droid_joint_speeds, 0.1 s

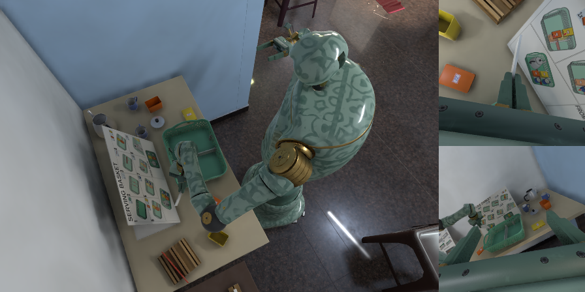R joints -43 25 49 123 -71 75 -82, 270 -371 330, 73 68 -7, 62 -71 -34, 110. L joints 45 43 -64 102 95 -146 18, 409 331 151, -1 51 -86, 100 1 -1, 3. Torso joints 431. Base. Camera 134 611 1310, 15 -41 -90, -94 -35 0

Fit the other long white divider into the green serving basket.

[0.00, 0.00, 0.00, 0.00, 0.00, 0.00, 0.00, 0.00, 0.06, -0.53, -0.06, -0.21, -0.54, 0.17, -0.77, 1.00, 0.000, 0.000, 0.000, 0.00]
